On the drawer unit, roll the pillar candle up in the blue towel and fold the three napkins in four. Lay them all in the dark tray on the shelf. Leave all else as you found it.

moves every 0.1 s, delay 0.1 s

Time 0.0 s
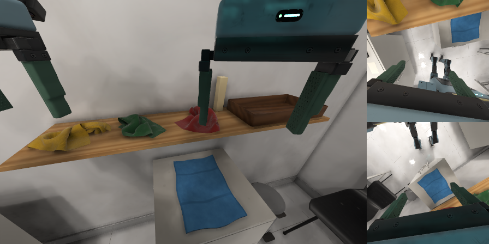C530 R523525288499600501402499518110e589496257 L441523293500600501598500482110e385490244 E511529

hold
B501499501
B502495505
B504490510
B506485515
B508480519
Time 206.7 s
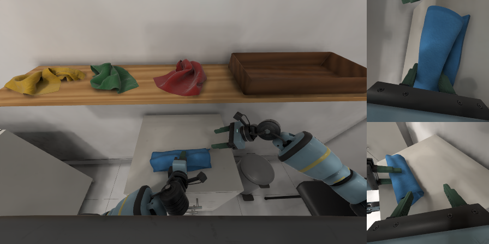C549 R536625329427564523530500595076e622591255 L500637311512551585503586449046e422623240 E500549

hold
L500500500500500500500
hold
hold
L500501500
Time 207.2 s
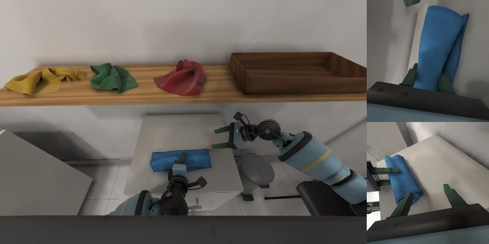C549 R536625329427564523530500595076e622591255 L500637310512545589503589455046e421623239 E500549

L500502501500500500514
L500499502
L500496501500500500514
L500495492
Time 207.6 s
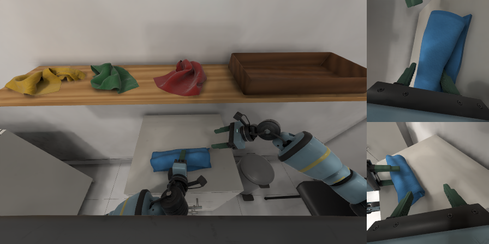C549 R536625329427564523530500595076e622591255 L500635311512544589503590456063e421623240 E500549

L500492483499500500505
L500488479
L500487480499500500509
L500489488494500500500
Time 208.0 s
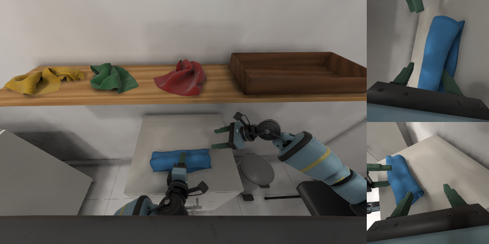C549 R536625329427564523530500595076e622591255 L500631304512544589503589455075e421624237 E500549

L500493495489500500509
L500495499487500499500
L500496499487500499509
L501495499487500499500
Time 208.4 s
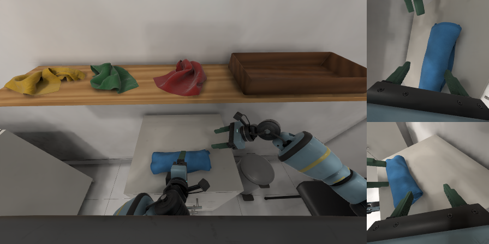C549 R536625329427564523530500595076e622591255 L500628302512558581504581441093e424624237 E500549

L500494498487500499509
L500494498487500499500
L500495498488500500500
L501497499492500500500
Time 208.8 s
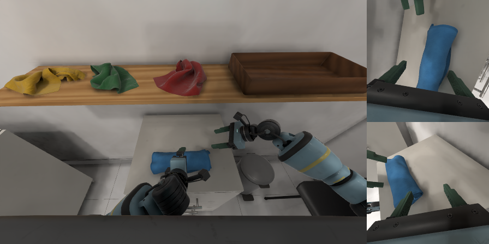C549 R536625329427564523530500595076e622591255 L500626301513574566505566425104e431624241 E500549

L500499500
hold
hold
L499500501500494496500e502500498
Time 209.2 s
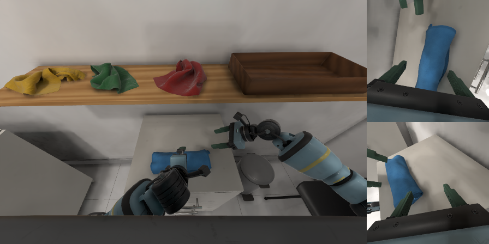C549 R536625329427564523530500595076e622591255 L500626301513575564505564424104e432624241 E500549

L499500502499488492500
L500500502498486490500
L500500502498486490500
L499500502499485490500
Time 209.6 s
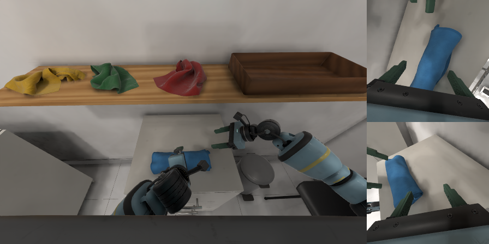C549 R536625329427564523530500595076e622591255 L500626302511575565525561425104e434625239 E500549

L499500502499485490503
L500500502499486490500
L499500502499486491500
L499499502498486491500
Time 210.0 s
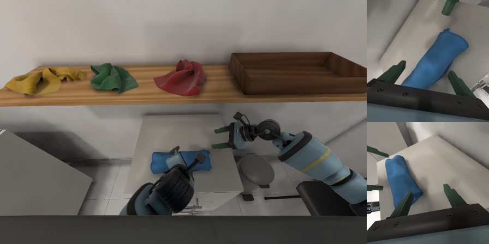C549 R536625329427564523530500595076e622591255 L500626302508575566549555432107e439626234 E500549

L499500501498486490500
L499500502499486490500
L499500502499486491500
L500500502499486491500
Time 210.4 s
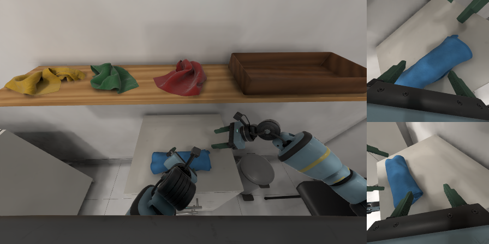C549 R536625329427564523530500595076e622591255 L499626303505575566570545444107e444627229 E500549

L500500501498486490500
L500500501498486490500
L499500502499486490500e510499494
L499500502499486490500e505499499
